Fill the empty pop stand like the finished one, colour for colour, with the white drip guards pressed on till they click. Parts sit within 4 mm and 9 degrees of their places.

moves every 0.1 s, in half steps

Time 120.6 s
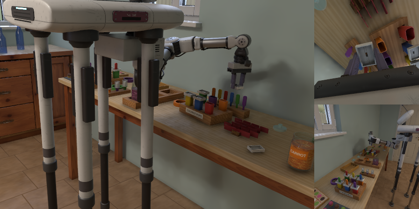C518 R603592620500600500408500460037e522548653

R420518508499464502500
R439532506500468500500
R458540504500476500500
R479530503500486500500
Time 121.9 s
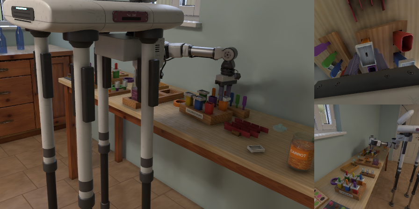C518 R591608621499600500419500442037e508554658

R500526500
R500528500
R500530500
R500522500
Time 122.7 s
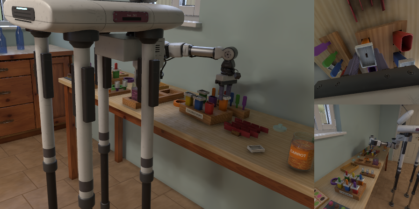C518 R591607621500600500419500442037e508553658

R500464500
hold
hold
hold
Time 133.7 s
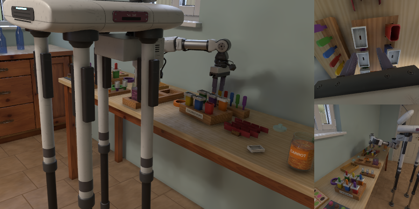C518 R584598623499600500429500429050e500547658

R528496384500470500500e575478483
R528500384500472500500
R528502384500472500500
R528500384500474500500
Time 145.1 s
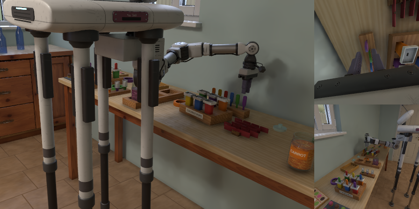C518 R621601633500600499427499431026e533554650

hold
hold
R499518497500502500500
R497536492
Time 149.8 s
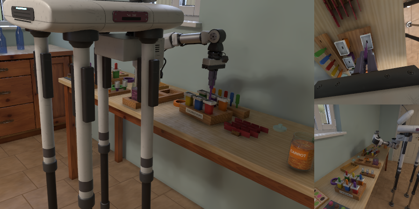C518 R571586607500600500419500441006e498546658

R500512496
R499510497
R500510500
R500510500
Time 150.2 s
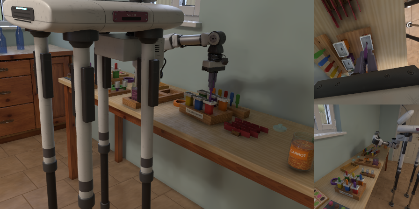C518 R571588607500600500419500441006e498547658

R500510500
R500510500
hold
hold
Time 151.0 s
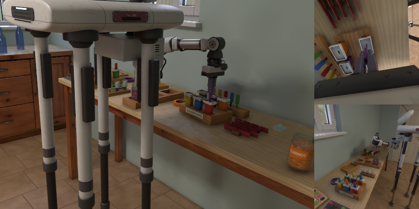C518 R571596606500600500419500441006e498550659

R499552502e499532506
R500542500
R500530500500502500516
R500516500
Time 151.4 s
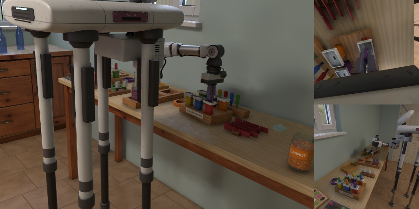C518 R571604606500600500419500442007e498555660

hold
hold
R500500500
hold
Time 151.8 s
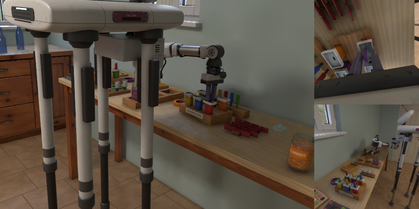C518 R571604607500600500418500442022e498555660

hold
hold
hold
hold
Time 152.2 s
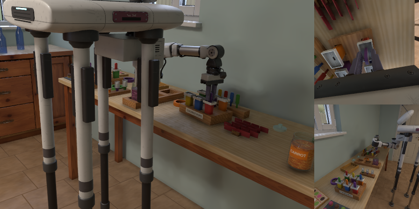C518 R571604607500600500418500442022e498555660

R500472500
R502442501500498500504
R510420507
R522422515500498500500
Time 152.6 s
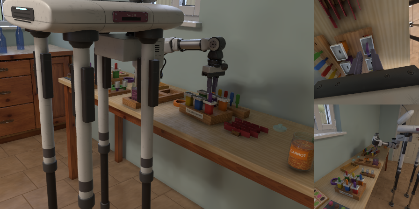C518 R571595607500600500419500441022e498551659

R548438534500496500500
R570460552500494500500e533464487
R586480565500494500500e539460484
R589492568500494500500e545472484
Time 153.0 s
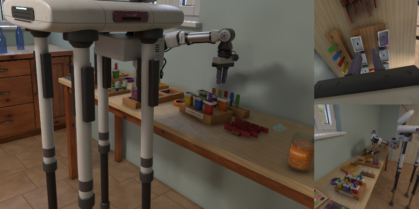C518 R586585618499600500421499439026e504543656

R591498569500494500500
R591504569503494499500
R589510568503494499500
R586522565503494499500
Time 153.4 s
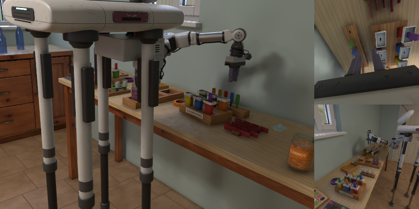C518 R604586631499600499424499435026e516543654

R575546557501494498500
R559570547501494498500
R534576530
R518566513501496498500
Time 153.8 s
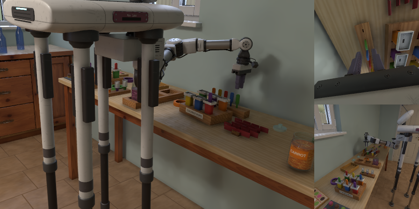C518 R614598639499600499426499433026e525549652

R505540503
hold
hold
hold
R499520502
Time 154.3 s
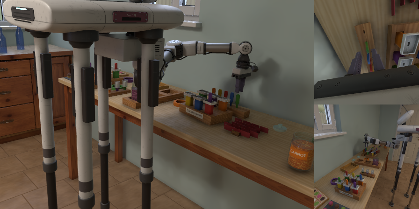C518 R614602639500600500427499432026e525552653

R499538502
R499548502
R500544500
R498538499
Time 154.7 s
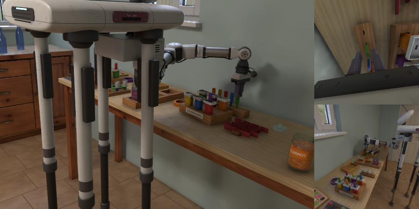C518 R614610639499600500427499432026e525555654

R498530499
R500518500
hold
hold
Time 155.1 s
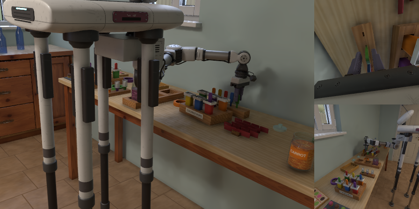C518 R614614639500600500427499432026e525557654

R500498500500500500474
R500500500
hold
hold
hold
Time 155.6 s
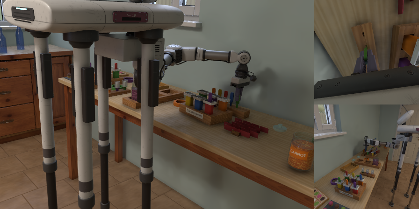C518 R614614639500600500427499432007e525557654

hold
hold
hold
R500468500
R500434500
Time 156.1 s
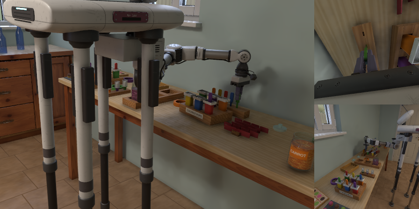C518 R614610639500600500427499432006e525557654

R500406500
R498400499500502500500
R489392499502504501500
R474390498500506500500
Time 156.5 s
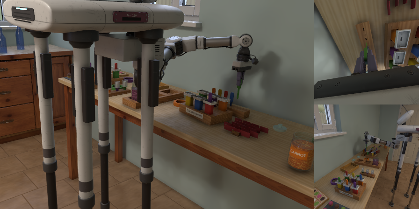C518 R613590639500600500426500433006e525547652

R445404498500506500500
R419426498499506502500
R394458497499504502500
R384480497499504502500
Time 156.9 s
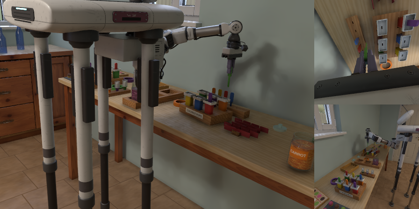C518 R596576639500600500423500436006e512539653

R379496497499504502500
R380500495499504502500
R377502496499504502500e389520508
R377504496497506501500e385518499
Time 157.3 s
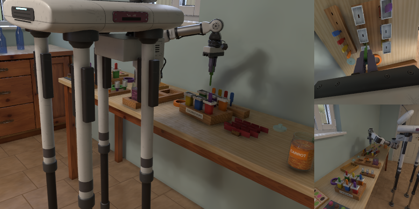C518 R575576638500600501422501438006e489540656

R379510497497506501500e375500483
R385518495499506502500e377496473
R409530495499504502500
R439542497
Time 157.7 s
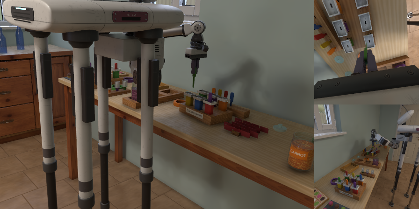C518 R551580637500600501419500441006e466542652

R471544499497502501500
R489536499
R498520499
hold
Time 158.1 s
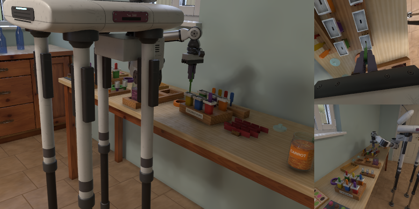C518 R549586637500600500419500442006e461546652

R500502500
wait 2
R504506502
R505510504
R503512504
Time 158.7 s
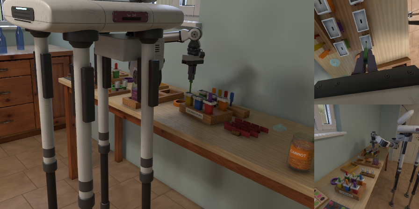C518 R549587638500600500419499442006e462547652

R502510501
R500510500
R500510500
R500510500
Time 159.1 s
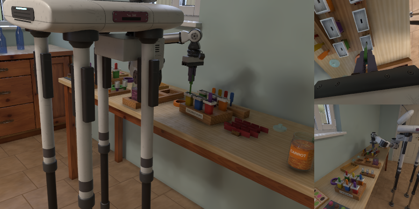C518 R549589638500600500419500442006e462548653

R500510500
hold
hold
hold
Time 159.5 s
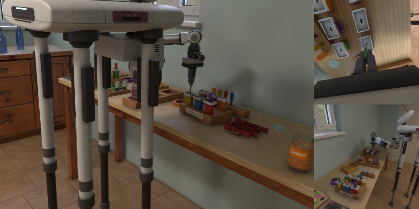C518 R549590638500600500419500442006e462549653

R500522500
R498544499
R498558499
R500554500
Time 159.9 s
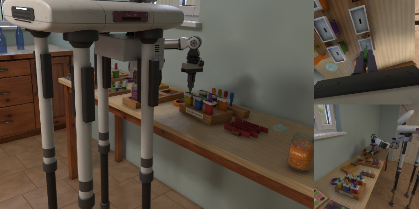C518 R549599638500600500419499442006e461552653

R500544500
R500530500500502500516
R500516500
hold
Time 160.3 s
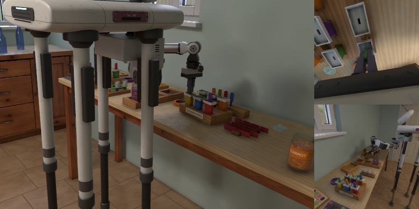C518 R549604638500600500418500442006e461555654

hold
hold
hold
hold
hold
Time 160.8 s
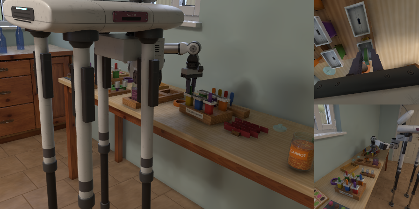C518 R549604638500600500418499442022e461555654

R500500500
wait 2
R500470500
R503438499500498500504
R517418502
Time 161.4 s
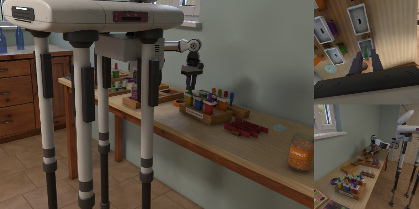C518 R549601638500600500418499442022e461553653

R533420505502498501500
R565440512502496501500
R595462515500494500500
R612484517500494500500
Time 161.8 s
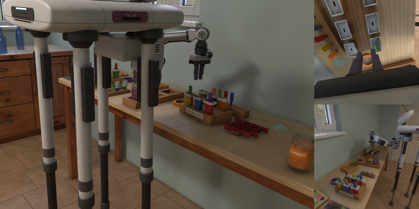C518 R558587639499600500420500440022e474544655

R616494519501494498500
R616500519501494498500
R617502520501494498500
R616510519503494499500
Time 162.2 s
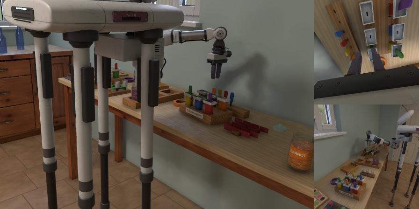C518 R581585643499600499422499437026e496542656

R613520520503494499500
R599542517501494498500
R582564514501494498500
R551574509501494498500
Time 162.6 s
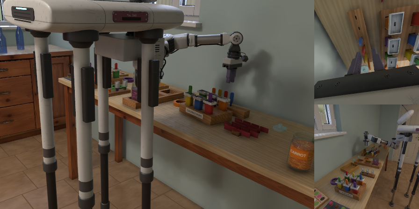C518 R603591646499600499425499434026e515545655

R524568505
R505544503
hold
R499504502
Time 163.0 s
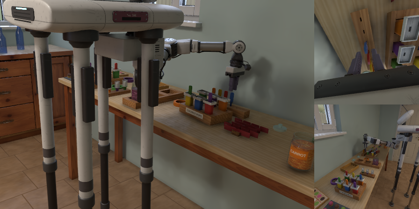C518 R608602646500600500427500432026e518550655

hold
hold
R500500500
R500502500
R500518500
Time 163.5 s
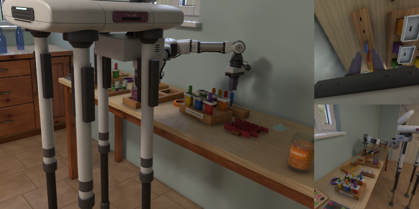C518 R608602646500600500427500432026e517550655

R500536500
R500546500
R500544500
R500538500
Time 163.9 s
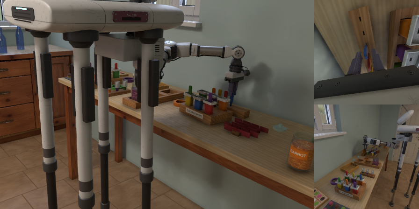C518 R608610646500600500427500432026e517554656

R500530500
R500516500
hold
hold
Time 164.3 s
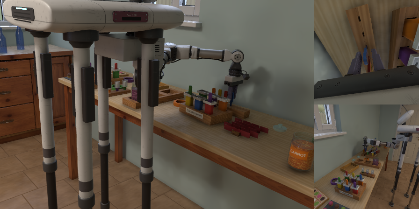C518 R608614646500600500427500432026e517556656

R500500500500498500474
hold
hold
hold
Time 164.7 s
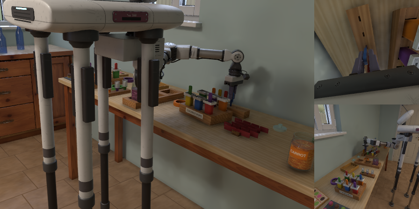C518 R608614646500600500427500431007e517556656

hold
hold
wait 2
R500472500
R500442500
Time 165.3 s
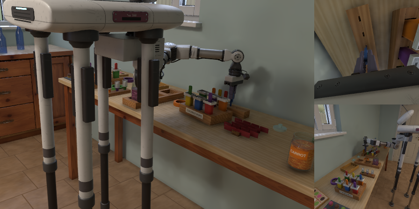C518 R608613646500600500427500431006e517555656

R500418500500502500500
R501412498500504500500
R500404496500504500500
R495398491502506501500
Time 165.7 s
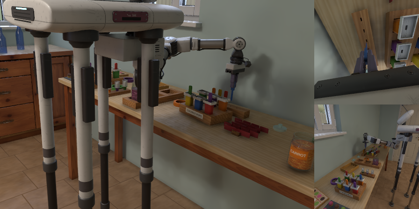C518 R608595646500600500426500433006e518546654

R486400478500508500500
R475410459499508502500
R459438438499508502500
R449466422499508502500
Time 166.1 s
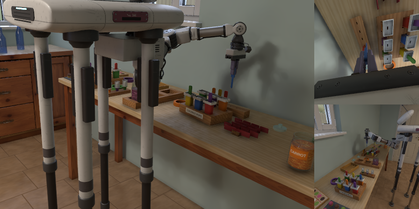C518 R603577639500600500422500437006e515537652

R443496416500506500500
R446516420499506502500
R460534440499506502500
R477544464497506501500
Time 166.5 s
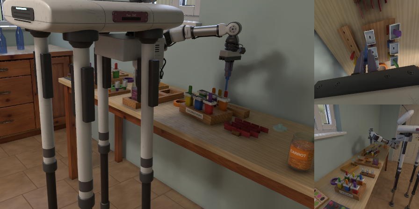C518 R593579624499600501419500441006e509536653

R491542487
R497532496
R500518500
R500508500
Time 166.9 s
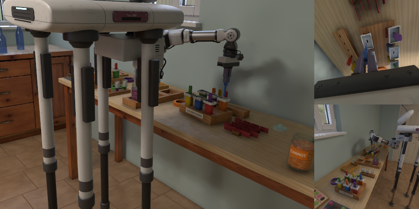C518 R591585622499600500419499442006e508539654

R500502500
hold
hold
R497506496
R496512494
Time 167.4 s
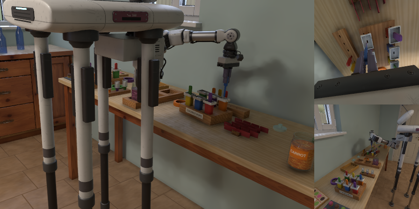C518 R591586622499600500419499442006e508540654

R498514495
R501510498
R500510500
R500510500
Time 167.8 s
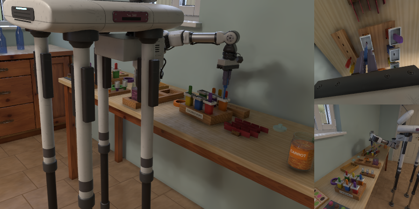C518 R591588621499600500419499442006e508540655

R498512499
R500510500
R500506500
R500502500
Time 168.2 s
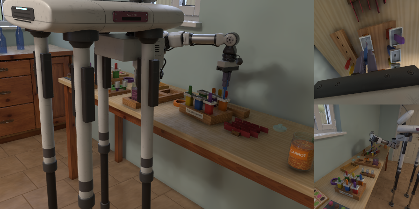C518 R591590621499600500419499442006e508541655

hold
hold
hold
R500522500
R500544500
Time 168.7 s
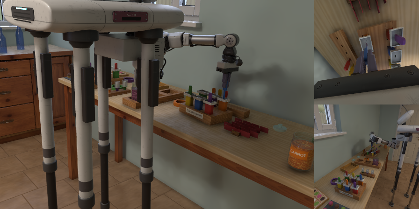C518 R591593621499600500419499442006e508542655

R500558500
R500554500
R498544499
R498530499500500500516
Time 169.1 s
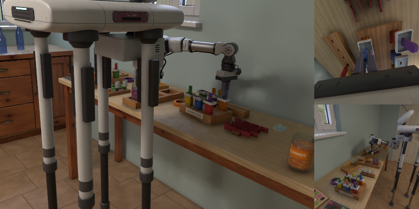C518 R591603621499600500419499442006e508547657

R499516502
R500506500
hold
hold
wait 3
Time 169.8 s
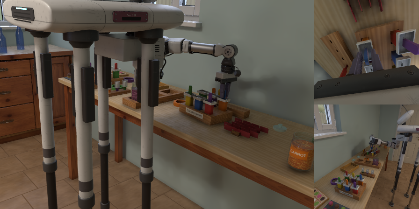C518 R591604621499600500419499442022e508548657

R502470501
R501438503500500500504
R505416513501498498500
R510418529501496498500
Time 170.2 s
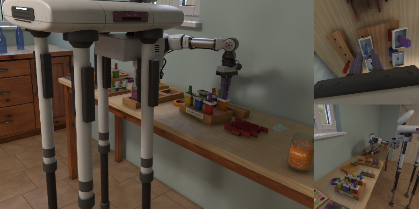C518 R591594622500600500419500442022e507543656

R519438561500494500500
R528462589500492500500
R532490607500490500500
R531510609502490501500
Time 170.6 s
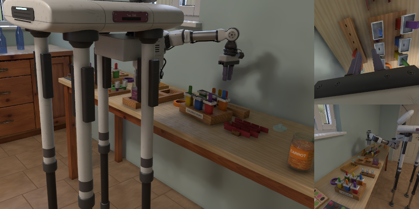C518 R596585638500600500422500437026e508541655

R529542596502490501500
R523568576502492501500
R513578546501492498500
R505570522
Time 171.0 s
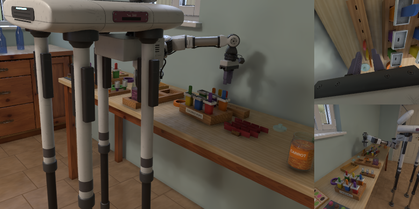C518 R601596653499600500426499433026e511547656

R501542507
hold
R501502498
hold
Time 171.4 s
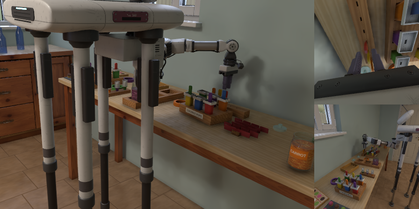C518 R601602654500600500427500432026e510550657

hold
R500518500
R500538500
R499550502
